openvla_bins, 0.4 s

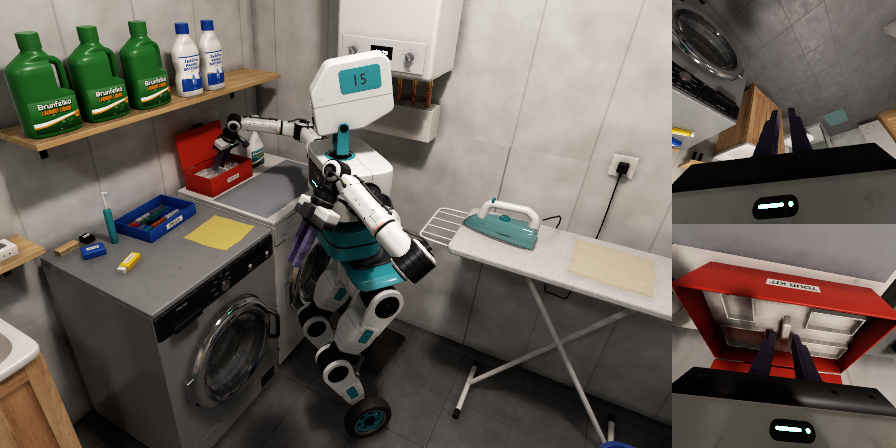R -550 -274 2112, -42 64 64, -49 43 -76, 29. L -111 96 1198, -43 88 17, 59 42 -69, 18. Base. Camera 939, 3 -86 -51

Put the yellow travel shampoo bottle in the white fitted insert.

142 101 121 125 156 143 58 128 128 128 128 128 128 35 128 128 128
